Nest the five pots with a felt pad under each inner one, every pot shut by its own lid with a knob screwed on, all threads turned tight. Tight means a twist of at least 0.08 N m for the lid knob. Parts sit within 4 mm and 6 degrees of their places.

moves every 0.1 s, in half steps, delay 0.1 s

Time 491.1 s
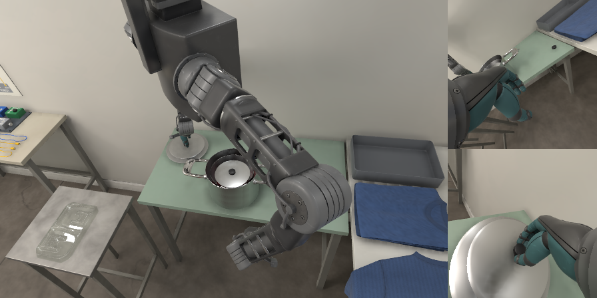C545 R420784545500600500469500595026t514525625i525566626m506567626r490540566e431655557 L504741357500600496474496403047t515484624i524422625m507422625r490459566e528611322

Rt504530488i497485495m499486493
Rt503528489r500500497
Rt503528489i497483495m500484494r500500497
Rm500484494
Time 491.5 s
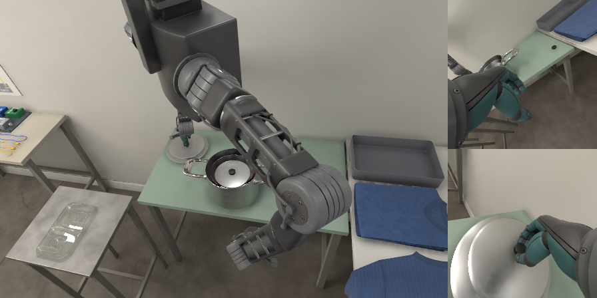C545 R420784545500600500469500595023t515529624i524567625m505567625r490540563e431655557 L504741357500600496474496403047t515484624i524422625m507422625r490459566e528611322

Rr500500497
hold
Ri498484495m500485494r500501497
hold
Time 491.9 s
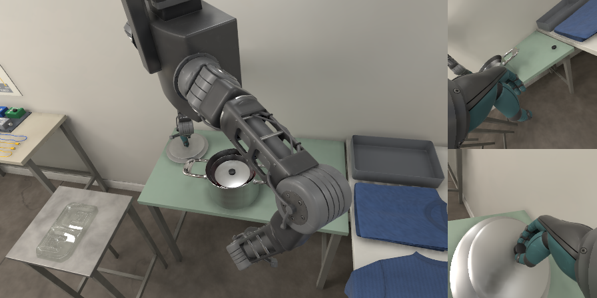C545 R420784545500600500469500595022t515528624i524566625m505566625r490541559e431655557 L504741357500600496474496403047t515484624i524422625m507422625r490459566e528611322

hold
R500482500r500501498e510486509
R501462496500498500500e520472521
R497434484500484500500e529456533
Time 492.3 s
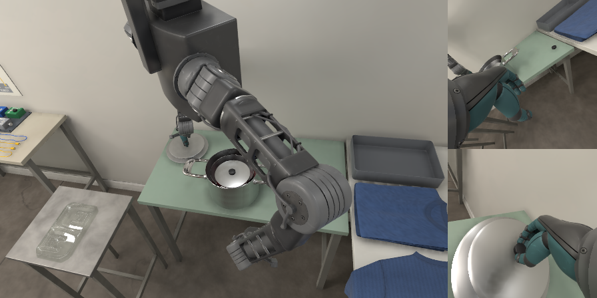C545 R420780544500600500469500595022t515528624i524566625m506566625r490542556e432652559 L504740357500600496474496403047t515484624i524422625m507422625r490459566e529611322

R490416465500468500500e513450538
R483400440500448500500
R478396424501434498500
R479394414501426498500e440458531
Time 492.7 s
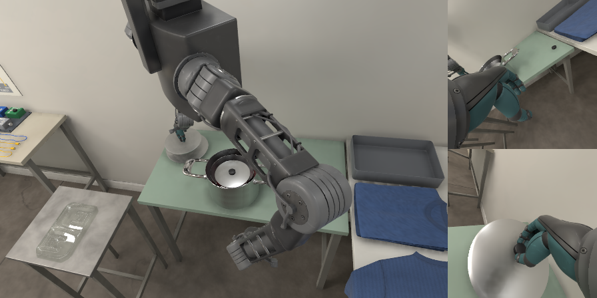C545 R417762534501600500441500580022t515528624i524566625m506566625r490542556e431642567 L504741357500600496474496403047t515484624i524422625m507422625r490459566e529611322

R479398409503422499500e431462526
R478404405501418498500e434470517
R475414395501412498500e443476509
R473434386501402498500e443486501
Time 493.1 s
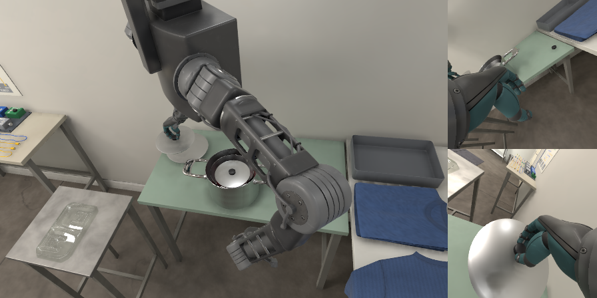C545 R413743515502600503407501536022t515528624i524566625m506566625r490542556e418635571 L504741357500600496474496403047t515484624i524422625m507422625r490459566e528611322

R470452377502394501500e445496495
R470468371502388501500e452504491
R469474368502386501500
R467476368502386501500
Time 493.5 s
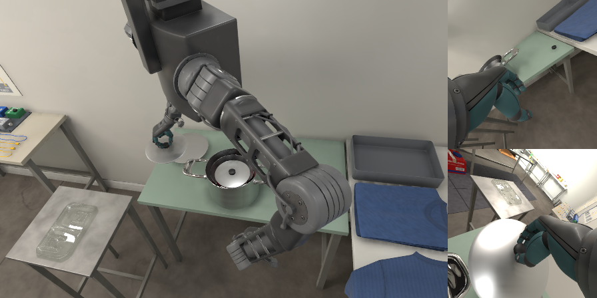C545 R407735489499600505408501462022t515528624i524566625m506566625r490542556e408636569 L504741357500600496474496403047t515484624i524422625m507422625r490459566e528611322

R467476368502386501500
R469478374502392501500
R471480381502398501500
R474480397500414500500
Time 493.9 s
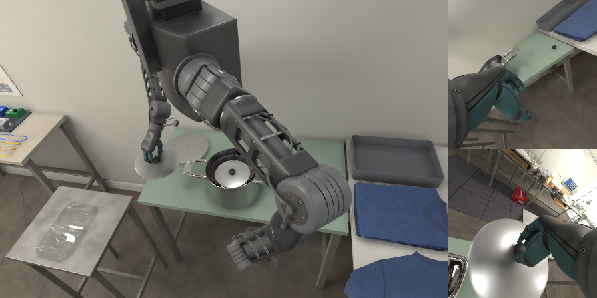C545 R402731465494600506458503409022t515528624i524566625m506566625r490542556e396639563 L504741357500600496474496403047t515484624i524422625m507422625r490459566e528611322

R479482415498430499500e431516455
R487488448498456499500
R491494476498480499500
Rt502528489r500501500
